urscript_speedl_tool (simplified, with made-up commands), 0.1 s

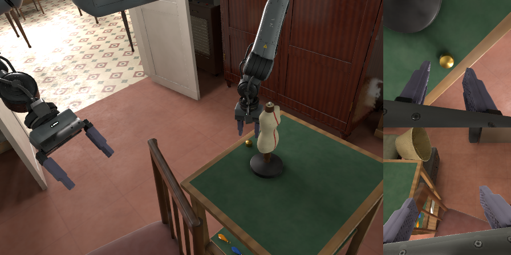R -268 430 424, 59 68 -43, -59 0 -81, 94. L 128 753 851, 0 100 0, -94 0 35, 51. Base. Camera 820, -8 63 77, 99 12 0

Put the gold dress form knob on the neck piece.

right: speedl(in_tool([0.000, 0.000, 0.000, 0.00, 0.00, 0.00]), a=5)
right: rq_move(0)
left: speedl(in_tool([-0.005, 0.001, 0.073, 0.00, 0.00, 0.00]), a=5)
left: rq_move(118)
set_base([0.000, 0.000, 0.00])
